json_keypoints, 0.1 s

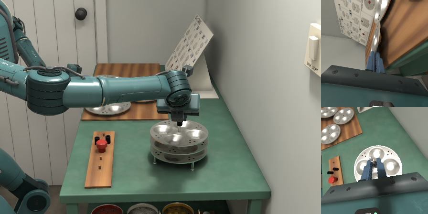R 613 -247 137, 26 66 -70, 93 -35 0, 14. L 418 355 47, 93 29 -24, -24 -6 -97, 3. Base. Camera 305 -1276 628, 22 89 -40, 97 -23 2
{"right": {"points": [582.7, -326.9, 221.4, 597.3, -241.1, 137.0, 629.4, -253.3, 137.1]}, "left": {"points": [306.6, 320.0, 76.0, 415.0, 354.0, 35.9, 420.4, 355.3, 57.9]}, "base": [0.0, 0.0, 0.000]}

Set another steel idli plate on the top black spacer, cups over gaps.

{"right": {"points": [582.6, -326.8, 201.5, 604.0, -243.7, 117.0, 622.7, -250.8, 117.1]}, "left": {"points": [306.7, 320.2, 76.6, 415.1, 354.4, 36.9, 420.0, 355.5, 56.3]}, "base": [0.1, 0.0, 0.000]}
